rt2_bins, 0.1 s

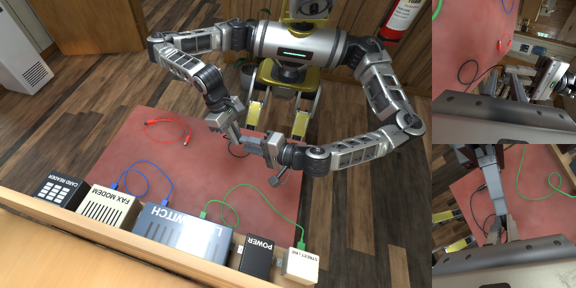R 453 -109 125, 13 43 -89, 96 -27 0, 13. L 463 -77 125, -25 -91 -34, -9 -33 94, 27. Base. Camera 867 -15 702, -53 -21 -82, -32 95 -4

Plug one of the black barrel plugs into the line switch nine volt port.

0 128 128 128 128 128 128 255 128 128 128 128 128 128 249 128 128 128
